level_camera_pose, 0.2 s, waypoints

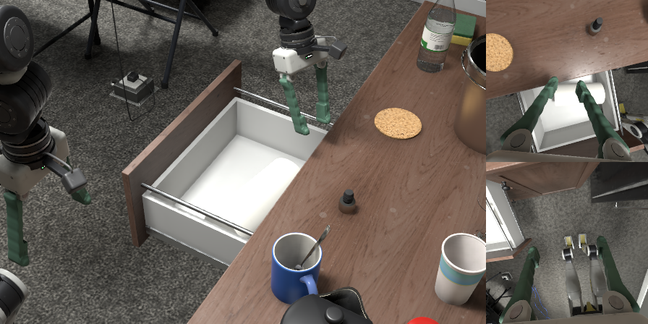R -278 772 658, 0 100 0, -50 0 -87, 124. L 150 854 1002, 22 93 -29, -79 0 -61, 40. Camera 1153, 1 69 72, 100 -2 0
R430693415500600500450500413124 L537713500522593471421500439040

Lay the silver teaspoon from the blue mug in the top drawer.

R431693415 L536709488525586456421492439040
